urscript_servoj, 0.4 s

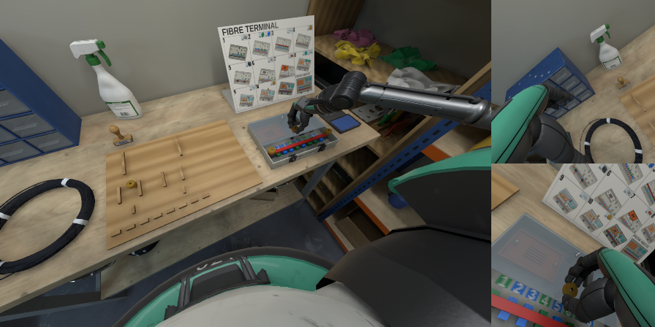R joints 58 86 -68 120 57 -50 44, 456 -330 963, -1 2 -100, 100 3 -1, 16, tips 15 33 123, 23 63 124, 6 65 125, -10 41 57, -22 41 51. L joints 93 86 -40 117 89 -106 37, 361 378 1301, 0 -1 -100, -99 -16 0, 96, tips 15 12 123, 21 -106 124, 4 -106 125, -13 -107 122, -28 -104 102. Torso joints 318. Base. Head -18 52. Camera 95 -23 1363, 54 -19 -82, -30 -95 2
servoj([1.0149, 1.5002, -1.1896, 2.0982, 1.0034, -0.8761, 0.7616]) # right
rq_move(212) # right
set_thumb([0.015, 0.033, 0.123]) # right
set_index([0.023, 0.063, 0.124]) # right
set_middle([0.006, 0.065, 0.125]) # right
set_ring([-0.010, 0.041, 0.057]) # right
set_little([-0.022, 0.041, 0.051]) # right
servoj([1.6268, 1.4982, -0.7023, 2.0342, 1.5509, -1.8417, 0.6389]) # left
rq_move(0) # left
set_thumb([0.015, 0.012, 0.123]) # left
set_index([0.021, -0.106, 0.124]) # left
set_middle([0.004, -0.106, 0.125]) # left
set_ring([-0.013, -0.107, 0.122]) # left
set_little([-0.028, -0.104, 0.102]) # left
set_torso([0.318])
set_base([0.000, 0.000, 0.0000])
set_head([-0.3074, 0.9065])

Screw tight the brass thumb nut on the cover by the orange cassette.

servoj([1.0844, 1.2464, -1.2235, 2.0947, 0.7131, -1.5564, 1.6647]) # right
rq_move(252) # right
set_thumb([0.017, 0.045, 0.120]) # right
set_index([0.022, 0.057, 0.123]) # right
set_middle([0.006, 0.057, 0.122]) # right
set_ring([-0.011, 0.043, 0.056]) # right
set_little([-0.021, 0.041, 0.052]) # right
servoj([1.6267, 1.4972, -0.7021, 2.0343, 1.5504, -1.8420, 0.6396]) # left
set_base([0.000, 0.000, -0.0001])
